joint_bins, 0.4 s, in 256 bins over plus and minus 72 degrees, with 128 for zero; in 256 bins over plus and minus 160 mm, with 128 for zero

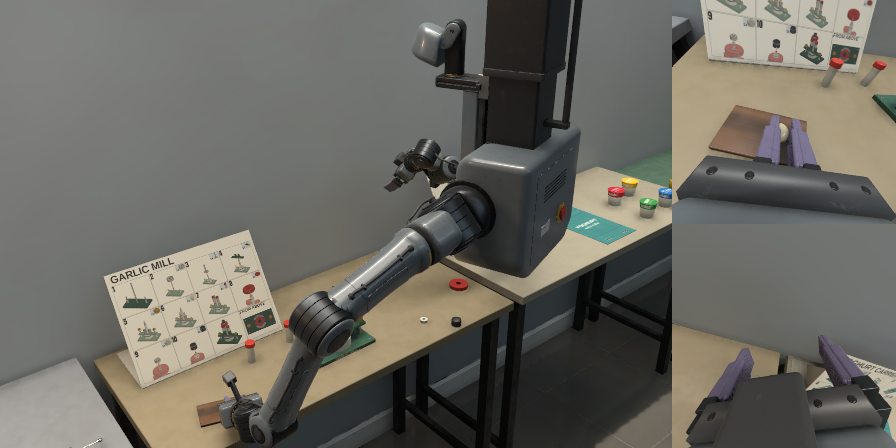R joints 20 49 -29 134 23 -100 3, 514 -338 1140, 71 -40 -58, -3 -84 54, 94. L joints 51 73 -121 74 43 23 -96, 470 494 848, 78 -47 -42, -52 -86 0, 15. Torso joints 479. Base. Camera -520 1369 1919, 54 -72 -43, -81 -58 -4

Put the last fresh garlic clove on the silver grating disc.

128 128 128 128 128 128 128 255 146 141 127 146 104 132 116 33 128 128 128 128
